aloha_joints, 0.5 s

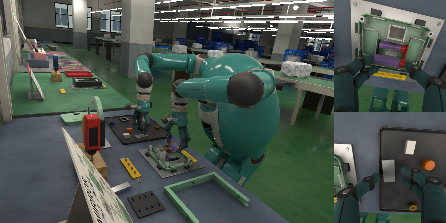R joints 103 41 -82 101 88 -80 155, 453 -31 57, 1 0 -100, 29 -96 0, 41, tips 0 -30 145, 12 29 147, -12 29 147. L joints 98 69 -83 133 -94 77 14, 359 162 67, 0 -1 -100, 32 -95 1, 56, tips 0 37 145, 12 -40 147, -12 -31 146. Torso joints 436. Base. Camera 708 930 483, -35 -88 -31, -94 33 9
[1.705, 1.201, -1.440, 2.313, -1.645, 1.348, 0.251, 0.44, 0.000, 0.037, 0.145, 0.012, -0.040, 0.147, -0.012, -0.031, 0.146, 1.791, 0.724, -1.434, 1.762, 1.539, -1.402, 2.702, 0.33, 0.000, -0.030, 0.145, 0.012, 0.029, 0.147, -0.012, 0.029, 0.147, 0.436, 0.000, 0.000, 0.000]

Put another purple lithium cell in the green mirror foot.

[1.672, 1.174, -1.457, 2.295, -1.693, 1.333, 0.277, 0.32, 0.000, 0.031, 0.144, 0.012, -0.030, 0.146, -0.012, -0.030, 0.146, 1.791, 0.724, -1.434, 1.762, 1.539, -1.402, 2.702, 0.33, 0.000, -0.030, 0.145, 0.012, 0.029, 0.147, -0.012, 0.029, 0.147, 0.436, 0.000, 0.000, 0.000]
